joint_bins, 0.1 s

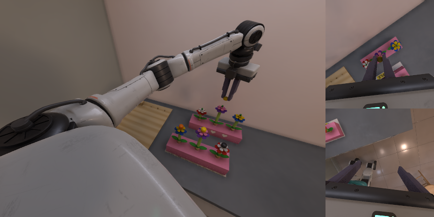R joints -29 130 55 112 129 -92 51, 366 -246 339, 0 0 -100, 0 -100 0, 128. L joints 88 25 -62 60 67 -102 30, 644 227 248, 22 1 -98, 1 -100 0, 19. Torso joints 389. Base. Head 51 40. Camera 124 66 549, 48 60 -64, 78 -63 0

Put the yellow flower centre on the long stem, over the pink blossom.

128 128 128 128 128 128 128 255 125 129 128 129 127 130 128 1 128 128 128 128 128 128
